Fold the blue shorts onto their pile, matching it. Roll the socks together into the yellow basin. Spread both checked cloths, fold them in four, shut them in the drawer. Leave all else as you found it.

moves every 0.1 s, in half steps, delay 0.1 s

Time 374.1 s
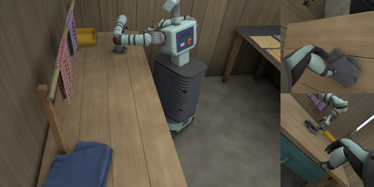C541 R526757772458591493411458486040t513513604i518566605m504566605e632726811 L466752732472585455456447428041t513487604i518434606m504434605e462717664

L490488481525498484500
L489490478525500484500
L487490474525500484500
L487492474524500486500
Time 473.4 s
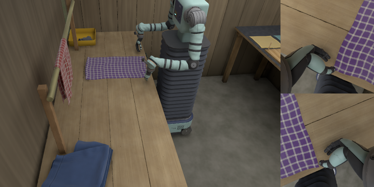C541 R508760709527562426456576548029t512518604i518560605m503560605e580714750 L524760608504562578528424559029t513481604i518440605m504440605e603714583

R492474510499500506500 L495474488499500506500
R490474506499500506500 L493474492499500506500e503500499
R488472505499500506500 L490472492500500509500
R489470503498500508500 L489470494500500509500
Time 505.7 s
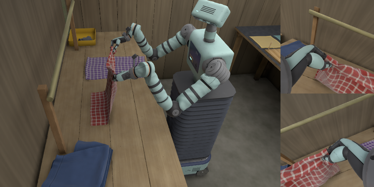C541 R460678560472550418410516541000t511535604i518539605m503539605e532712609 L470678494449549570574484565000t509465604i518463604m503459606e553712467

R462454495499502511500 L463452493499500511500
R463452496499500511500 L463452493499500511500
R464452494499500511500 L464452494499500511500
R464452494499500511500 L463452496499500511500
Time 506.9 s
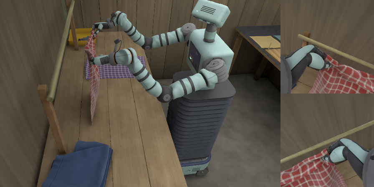C541 R433650556462540417409498541000t511535604i518539604m503540606e519686604 L443650490439540568575503566000t509465604i518463604m503459606e539686468

R453484494496504511500 L454484493500496512500
R453488494493506512500 L452486492502494513500
R451488494491508511500 L449488493504492514500
R448488492491508511500 L448490492506492515500
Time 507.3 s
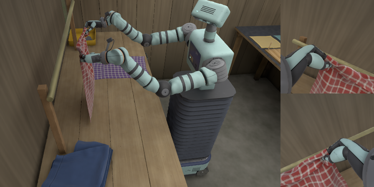C541 R421646555457533416410492543000t511535604i518539604m503540606e517678601 L431646488434533567573508568000t509465604i518464603m503459606e537678471

R446492491491508511500 L445492492506492515500
R447494489491508511500 L447494493504492514500
R456496492494506511500 L457498495503494511500
R471500495496504507500 L471500495502494508500
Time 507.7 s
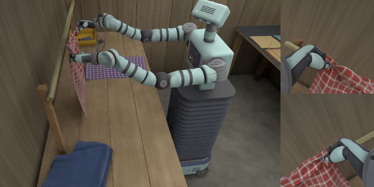C541 R409644553450525417413488548000t511535604i518538604m503540606e516666595 L419645486428524565569513571000t508465604i517465603m502459606e534666476

R488500498498504504500 L486498497
L498498499
R502498501
hold
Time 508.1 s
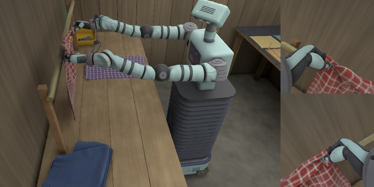C541 R406644552448523418415486550000t511535604i518538604m503540606e517660593 L415644486426522564567515573000t508465604i517465603m502459606e534662478

hold
hold
R506500501499500502500
L506500501
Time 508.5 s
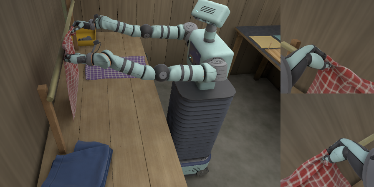C541 R405644552448522418415486550000t511535604i518538604m503540606e517661593 L415644486426522563567515573000t508465604i517465603m502459606e534662478

R504500500
L506498501
hold
hold
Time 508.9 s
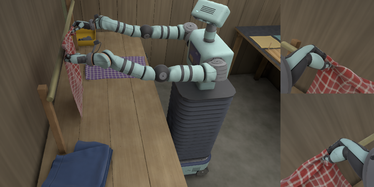C541 R405644552448522417415486550000t511535604i518538604m503540606e517661593 L416644486426522563567515573000t508465604i517465603m502459606e534663477

hold
hold
hold
hold
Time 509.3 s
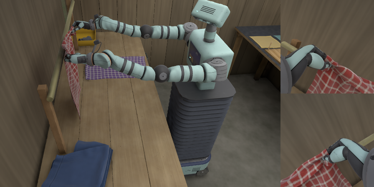C541 R405644552448522417415486550000t511535604i518538604m503540606e517661593 L416645486426522563567514573000t508465604i517465603m502459606e534663477

hold
hold
hold
hold
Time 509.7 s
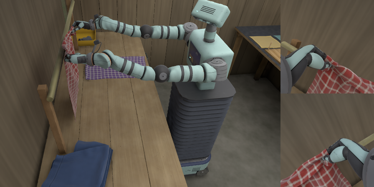C541 R405644552448522417415486550000t511535604i518538604m503540606e517661593 L416645486426522563567515573000t508465604i517465603m502459606e534663477

hold
hold
hold
hold
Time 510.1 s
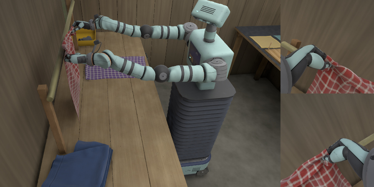C541 R405644552448522417415486550000t511535604i518538604m503540606e517661593 L416645486426522563567515573000t508465604i517465603m502459606e534663477

Ri496478486
hold
hold
hold
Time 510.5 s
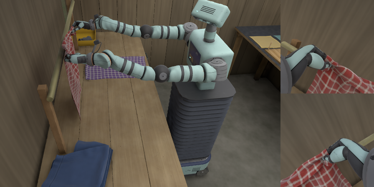C541 R405644552448522417415486550000t511535604i518538604m503540606e517661593 L416645486426522563567515573000t508465604i517465603m502459606e534663477

hold
hold
hold
hold
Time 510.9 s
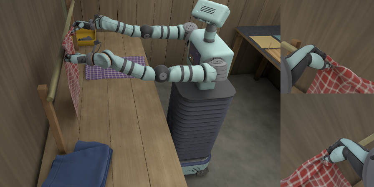C541 R405644552448522417415486550000t511535605i518538604m503540606e517661593 L416645486426522563567515573000t508465604i517465603m502459606e534663477

hold
hold
hold
hold
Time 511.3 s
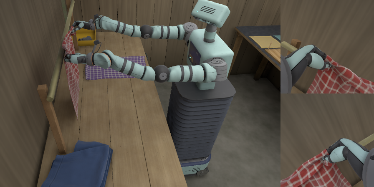C541 R405644552448522417415486550000t511535605i518538604m503540606e517661593 L416645486426522563567514573000t508465604i517465603m502459606e534663477

hold
hold
hold
hold
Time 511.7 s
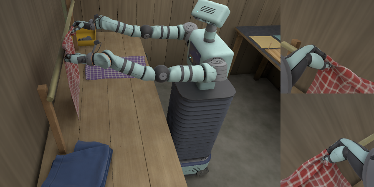C541 R405644552448522417415486550000t511535605i518538604m503540606e517661593 L416645486426522563567515573000t508465604i517465603m502459606e534663477

hold
hold
hold
hold
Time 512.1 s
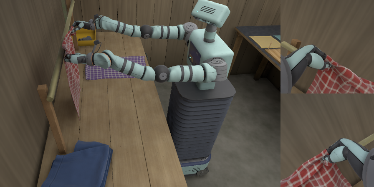C541 R405644552448522417415486550000t511535605i518538604m503540606e517661593 L416645486426522563567515573000t508465604i517465603m502459606e534663477

R508508502501500498500 L507508499501500498500
R510520503502498496500 L512520500500502496500
R514526503503496495500 L515528502499504493500
R520530504505496491500 L521530503499504490500
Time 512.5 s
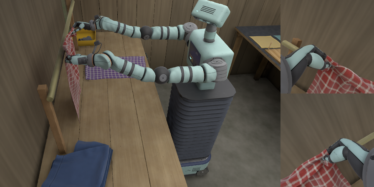C541 R406647553449524417414487549000t511535605i518538604m503540606e516666595 L417648486427524564568513572000t508465604i517465603m502459606e534668476

R531526506504496489500 L529526505498504487500
R538522505505496487500 L538520505499504486500
R545520506505496487500 L545518506499504486500
R545518506505496487500 L545518506499504486500
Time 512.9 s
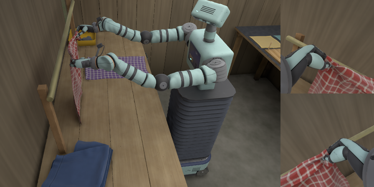C541 R413653554454532417412493546000t511535604i518539604m503540606e517677599 L423653487431531566571507570000t508465604i517465603m502459606e536678473

R542520507506496485500 L542520507499504486500
R539522508504496484500 L540524506500504484500t510462477
R536524506503496486500 L537524507502504485500e509524487
R536526506503496486500 L536524506502504485500
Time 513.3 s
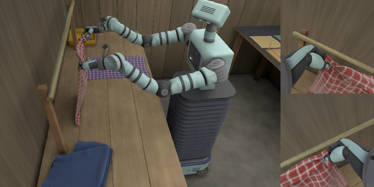C541 R421658555460539417410502544000t511535604i518539604m503540606e519685601 L432659488437539567573499569000t508465604i517464603m502458606e538685470

R536528506504496484500 L535528503502504485500
R534528505504496484500 L534528505500504484500
R534528505503498486500e505518512 L534528505500504484500
R534528505503498486500e506518510 L534530505502502485500
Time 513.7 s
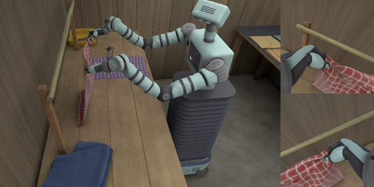C541 R429665556466545417410511542000t511535604i518539604m503540606e520690603 L439665489443546569573490567000t508464604i518464603m502458606e540690469

R533530507504496484500 L534528505502502485500
R534530505504496484500 L532528504502504485500
R532528504503498486500 L531528506502502485500
R532528504503500486500 L534530505502502485500
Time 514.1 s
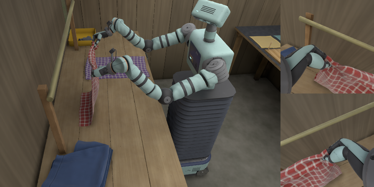C541 R436672558473551418411519541000t511535604i518539604m503540606e522695604 L446672490450550570573481566000t508464604i518464603m502458606e542695469

R534528505503500486500 L536528506501502487500
R534528505502500488500 L534528505501500487500
R534530505502498488500 L534528505502500488500
R533530507503498486500 L534530505502500488500
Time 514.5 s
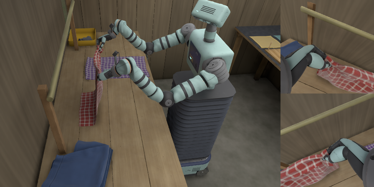C541 R443678558478554419413527542000t511535604i518539604m503540606e525700604 L454679491455555571571473565000t508464604i518464603m502458606e545700469

R533528507502500485500 L532530504502500485500
R534530505501500487500 L531530506502500485500
R532530504502500488500 L533528507502502488500
R532530504503500486500 L534528505502502488500
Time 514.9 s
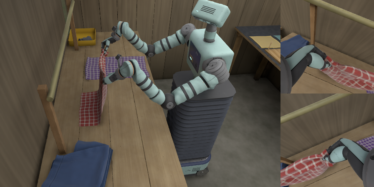C541 R450685560484557420417535542000t511535604i518539604m503540606e527705604 L461685492461558572567465565000t508464604i518464603m502458606e548705469

R534530505503498486500 L534530505501500487500
R534530505502498488500 L532530504501500487500
R532530504502500488500 L531530506503500486500
R531530506503500486500 L533530507503500486500
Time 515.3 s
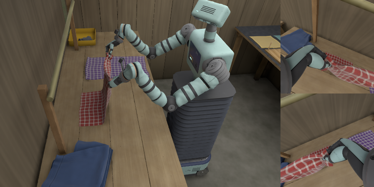C541 R457692561489560421420543543000t511536604i518539604m503540606e530710605 L468692493467560573564458564000t508464604i518464603m502458606e551710470

R532530504502500488500 L534530505501500487500
R532530504502500488500 L532530504500502488500
R534530505502500488500 L532530504501502489500
R533530507501500489500 L532530504501500489500e514522508
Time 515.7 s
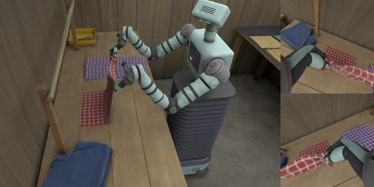C541 R464699562495562422425549544000t511536604i518539604m503540606e534714605 L475699494473562574560451563000t508464604i518464603m502458606e554714470

R531530506501498489500 L532530504501500489500
R532530504501498489500 L533530507501500489500
R532530504501500489500e514514519 L533530507502500488500
R532530504502500488500e511510534 L532530504502500488500
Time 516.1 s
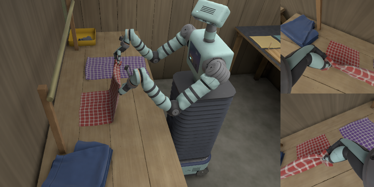C541 R471706563500563422428555544000t511536604i518539604m503540606e538719607 L482706495477563574555446563000t508464604i518464603m502458606e558719471

R533532507502500488500e513512530 L532530504501500489500e521514482
R533532507501500489500e515514522 L531532506501500489500e524510470
R531530506501498489500e514510528 L532532504501502489500e523510471
R530530503501498489500e511504538 L532530504501502489500e523508471
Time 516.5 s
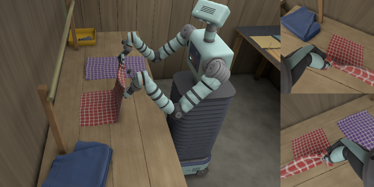C541 R478713564505563423433560545000t511536604i518539604m503540606e541721614 L488713496482564575551441563000t508464604i518464603m502458606e563722466

R525526505502500492500 L526524503502500492500e518504471
R519518503501500494500 L517516502501500494500e513500477
R511508501 L511510501
Ri496477486
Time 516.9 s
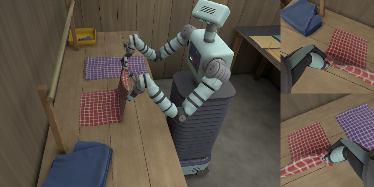C541 R483717564509564423437563545000t511536604i518539604m503540606e543723618 L493718497486564576548438562000t508464604i518464603m502458606e566723462

hold
R502500501501500498500
hold
hold
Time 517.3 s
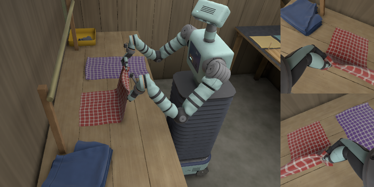C541 R483718565509564424437563545000t511536604i518538604m503540606e543722618 L493718497486564576548437562000t508464604i518464603m502458606e566723462

hold
hold
L500500500
hold
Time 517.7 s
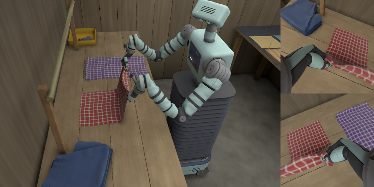C541 R483718565509564424437563545000t511536604i518538604m503540606e543722618 L493718497486564576548437562000t508464604i518464603m502458606e566723462

L500500500
hold
hold
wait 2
R508506502 L509506500501500498500
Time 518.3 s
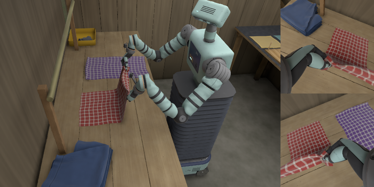C541 R483718565509564424437563545000t511536604i518538604m503540606e543722618 L493718497486564576548437562000t508464604i518464603m502458606e566723462

R514514503499500497500 L515514502500500496500
R523522504501500494500e512506523 L523522504501500494500
R528530507502500492500e515502536 L529528505502500492500
R530532508502500492500e519508531 L531532506502500492500
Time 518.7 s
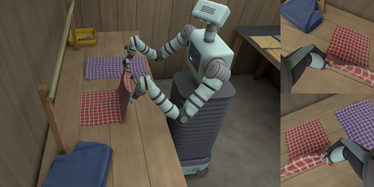C541 R487723565512564424440565546000t511536604i518538604m503540606e546724622 L497723497489564576545435561000t508464604i518464603m502458606e570725461

R530532508502500492500e522512519 L531534506500500491500
R531532506500500491500e524516511 L531532506500500491500
R530532508500500491500 L530532503500500491500
R530532508502498492500 L530532503502500492500
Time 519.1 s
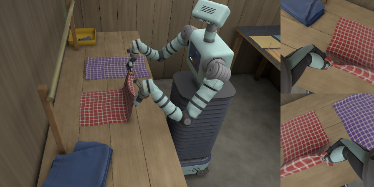C541 R493730567515564424444569546000t510536604i518538604m503540606e551727625 L504730498493564577541432561000t508464604i518464603m502458606e576728461

R530532508502498492500 L531532506502500492500
R530534508500500491500 L531532506500500491500
R530532508500500491500 L531532506500500491500e526516507
R531532506502500492500 L531532506502500492500
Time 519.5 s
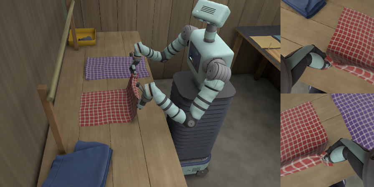C541 R500737568520563425448572546000t510536604i518538604m503540606e557730628 L510737500497563577536429560000t508463604i518464603m502458606e581732461

R531532506502500492500e529516502 L531532506502500492500
R530532508502500492500e530516499 L529532505499500493500
R530532508502500492500 L529534505499500493500
R531534506501500494500 L531534506501500494500
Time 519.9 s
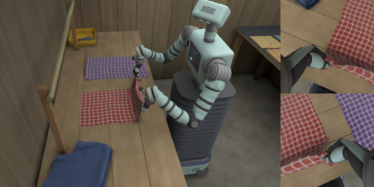C541 R506744570523563426452574548000t510536604i518538604m503540606e563733628 L517744501500563578532426560000t508463604i518464603m502458606e588735463

R530534508501500494500 L531534506501500494500
R530532508502500492500 L531532506501500494500
R530532508502500492500 L531532506501500494500
R530534508501500494500 L531532506502500492500e529512514
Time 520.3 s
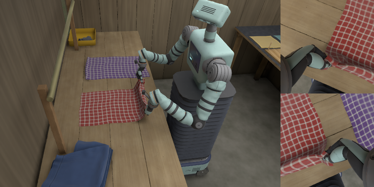C541 R513751571526562426456576548000t510536604i518538604m503540606e570736629 L523752502503562578529424559000t508463604i518464603m502458606e595738464

R531532506501500494500 L531532506500500491500
R531530506501500494500e537514495 L532532504
R533530507 L532532504499500497500
R533530507 L532530504
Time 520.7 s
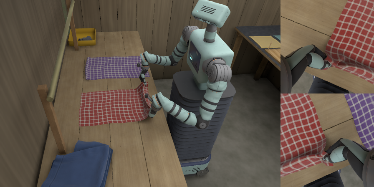C541 R520758572528562426459577549000t510536604i518538604m503540606e578738629 L530759503506562578526423559000t508463604i518464603m502458606e602740467

R533530507 L532528504501500498500
R527524506 L529524502
R519516503 L520516502
R510508503 L511508501
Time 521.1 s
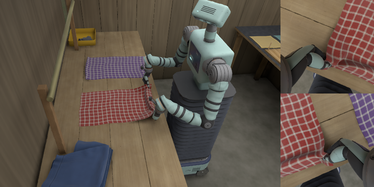C541 R525763573528562427459577549000t510536604i518538604m503540606e586740628 L536764504506561579525423558000t508463604i518464603m502458606e609741469

R504504502
hold
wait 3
L501502498
L499502497
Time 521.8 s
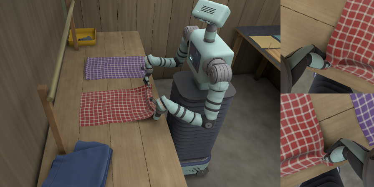C541 R526764574528562427459577549000t510536604i518538604m503540606e586740628 L536764504506561579525423558000t508463604i518464603m502458606e610741469

hold
hold
hold
hold
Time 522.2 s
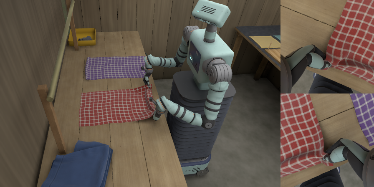C541 R526764574528562427459577549000t510536604i518538604m503540606e586740628 L536764504506561579525423558000t508463604i518464603m502458606e610741469

R504502502 L504500500
R508502502 L509500500
R512500502 L513500501
R516500504 L516500500
